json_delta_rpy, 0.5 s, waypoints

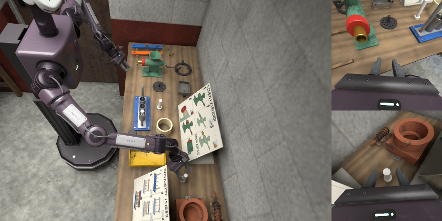R 723 -504 88, 47 -53 -71, -74 -67 1, 52. L 359 268 77, 66 -27 -71, -38 -93 0, 31. Base. Camera 481 -790 1162, 12 54 -83, 99 -3 12

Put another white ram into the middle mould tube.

{"right": {"position": {"x": 2.4, "y": -3.5, "z": -7.0}, "rotation": {"roll": 0.3, "pitch": -0.5, "yaw": 0.1}, "grip": 0.01}, "left": {"position": {"x": -0.8, "y": 0.6, "z": 0.2}, "rotation": {"roll": 0.1, "pitch": 0.0, "yaw": -0.3}}, "base": {"forward": 0.1, "left": -0.3, "turn_left": 0.1}}
